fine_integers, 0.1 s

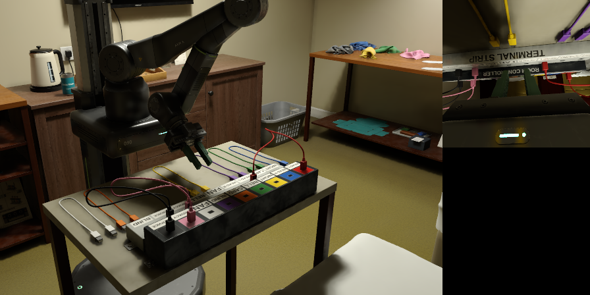R 417 27 85, 83 0 -56, 0 100 0, 28. Base. Camera 1253 -632 566, -70 61 -38, 66 75 0
41687,2735,8507,25,21680,-2,2772,0,0,0

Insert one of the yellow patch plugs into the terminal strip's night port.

41654,2630,7165,3,21821,-26,2772,2,2,0
